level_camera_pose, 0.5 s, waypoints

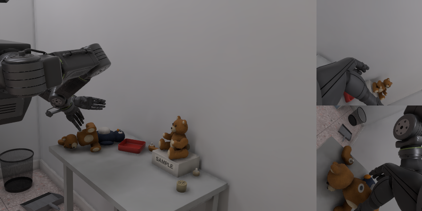R -341 455 1274, 55 83 4, -30 16 94, 81, tips 13 -9 104, 18 88 105, 3 87 105, -11 88 102, -23 86 86. L -281 347 1343, 68 -12 -73, -73 -15 -66, 81, tips 13 10 103, 17 -88 105, 3 -90 105, -11 -90 102, -23 -88 85. Base. Camera 562, 2 25 97, 100 -6 0
R415614568555583504470516594081t500500500i500500500m500500500r500500500l500500500 L430587586568488427427485434081t500500500i500500500m500500500r500500500l500500500 B500500500

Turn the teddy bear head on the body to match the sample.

R420623570558579520462505592081t500502501i500499501m500499500r500498500 Li500499499
